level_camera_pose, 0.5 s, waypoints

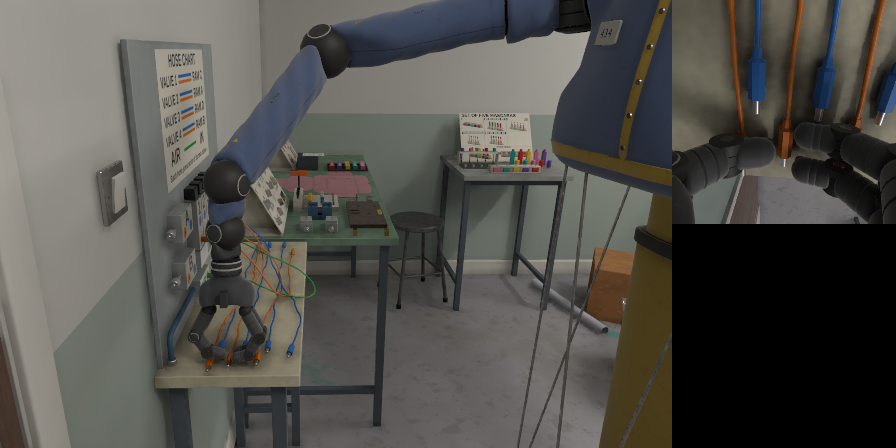R -211 597 909, 1 99 -17, 100 0 4, 13, tips 0 -18 158, 15 17 160, -15 17 160. Base. Camera 606, 0 32 95, 100 -1 0
R447649477501599483600500504013t500500500i500500500m500500500 B500500500

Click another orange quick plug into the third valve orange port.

hold
